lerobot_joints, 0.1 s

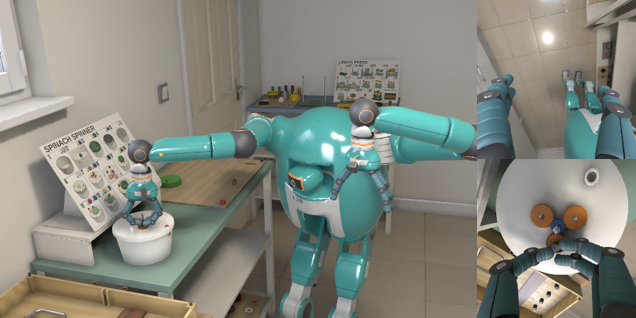R joints 124 1 110 74 81 88 -10, 594 -341 116, 3 -8 -100, -78 62 -7, 3, tips 0 -12 130, 12 11 131, -12 4 129. L joints 109 86 -57 117 -64 105 -28, 390 260 234, 0 0 -100, 0 -100 0, 126, tips 0 75 145, 12 -74 147, -12 -74 147. Torso joints 433. Base. Camera 1535 647 775, -78 -52 -33, -54 84 -5
{"right_j1.pos": 124.4, "right_j2.pos": 0.6, "right_j3.pos": 109.8, "right_j4.pos": 74.0, "right_j5.pos": 80.5, "right_j6.pos": 87.5, "right_j7.pos": -9.7, "right_grip.pos": 2, "right_thumb_x.pos": 0.0, "right_thumb_y.pos": -12.2, "right_thumb_z.pos": 130.0, "right_index_x.pos": 11.5, "right_index_y.pos": 11.3, "right_index_z.pos": 131.4, "right_middle_x.pos": -11.5, "right_middle_y.pos": 4.2, "right_middle_z.pos": 129.1, "left_j1.pos": 109.1, "left_j2.pos": 86.5, "left_j3.pos": -56.6, "left_j4.pos": 117.3, "left_j5.pos": -64.0, "left_j6.pos": 105.4, "left_j7.pos": -28.3, "left_grip.pos": 100, "left_thumb_x.pos": 0.0, "left_thumb_y.pos": 75.1, "left_thumb_z.pos": 145.4, "left_index_x.pos": 11.5, "left_index_y.pos": -74.0, "left_index_z.pos": 146.6, "left_middle_x.pos": -11.5, "left_middle_y.pos": -74.0, "left_middle_z.pos": 146.6, "t1.pos": 432.8, "forward.pos": 0.0, "left.pos": 0.0, "turn_left.pos": 0.0}

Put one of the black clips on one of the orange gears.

{"right_j1.pos": 124.4, "right_j2.pos": 0.7, "right_j3.pos": 109.8, "right_j4.pos": 74.0, "right_j5.pos": 80.5, "right_j6.pos": 87.6, "right_j7.pos": -9.7, "right_grip.pos": 5, "right_thumb_x.pos": 0.0, "right_thumb_y.pos": -14.7, "right_thumb_z.pos": 130.1, "right_index_x.pos": 11.5, "right_index_y.pos": 13.8, "right_index_z.pos": 131.4, "right_middle_x.pos": -11.5, "right_middle_y.pos": 6.7, "right_middle_z.pos": 129.1, "left_j1.pos": 109.1, "left_j2.pos": 86.5, "left_j3.pos": -56.6, "left_j4.pos": 117.4, "left_j5.pos": -64.0, "left_j6.pos": 105.4, "left_j7.pos": -28.2, "left_grip.pos": 100, "left_thumb_x.pos": 0.0, "left_thumb_y.pos": 75.1, "left_thumb_z.pos": 145.5, "left_index_x.pos": 11.5, "left_index_y.pos": -74.0, "left_index_z.pos": 146.6, "left_middle_x.pos": -11.5, "left_middle_y.pos": -74.0, "left_middle_z.pos": 146.6, "t1.pos": 432.8, "forward.pos": 0.0, "left.pos": 0.0, "turn_left.pos": 0.0}
